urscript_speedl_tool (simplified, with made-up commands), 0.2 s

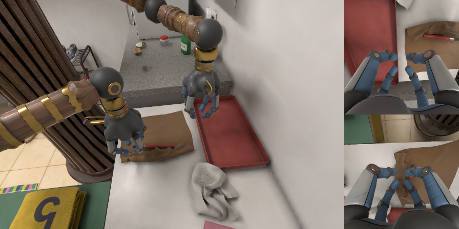R -179 519 322, 0 100 -5, 66 3 75, 34, tips 0 -29 177, 24 0 177, 0 24 177, -23 0 177. L 79 466 441, -5 99 -14, -64 -14 -76, 40, tips 0 30 179, 30 0 179, 0 -30 178, -29 0 179. Base. Camera 1419, -4 74 68, 100 5 0

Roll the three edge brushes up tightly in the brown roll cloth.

right: speedl(in_tool([0.041, -0.036, -0.007, -0.07, 0.07, -0.06]), a=5)
right: rq_move(228)
right: set_thumb([0.000, 0.036, -0.013])
right: set_index([-0.036, 0.000, -0.019])
right: set_middle([0.000, -0.035, -0.018])
right: set_ring([0.033, 0.000, -0.018])
left: speedl(in_tool([0.000, 0.000, 0.000, 0.01, 0.00, -0.01]), a=5)
left: rq_move(202)
left: set_thumb([0.000, 0.000, 0.000])
left: set_index([0.000, 0.000, 0.000])
left: set_middle([0.000, 0.000, 0.000])
left: set_ring([0.000, 0.000, 0.000])
set_base([0.000, 0.000, 0.00])
